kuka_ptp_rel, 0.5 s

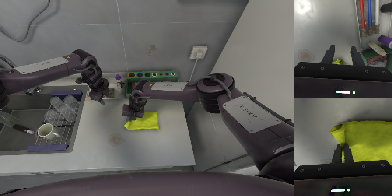R joints 68 0 -113 56 -44 4 -32, 486 82 30, -1 31 -95, 0 -95 -31, 6. L joints 80 33 -104 72 -65 -6 20, 568 209 128, 9 0 -100, 94 -33 8, 42. Torso joints 870. Base. Camera 129 -2 769, 56 -3 -83, -5 -100 0

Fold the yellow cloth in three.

R: PTP_REL {A1 2.02, A2 -0.77, A3 1.14, A4 1.62, A5 -2.86, A6 -0.69, A7 1.90}
R: GRIP(37.7)
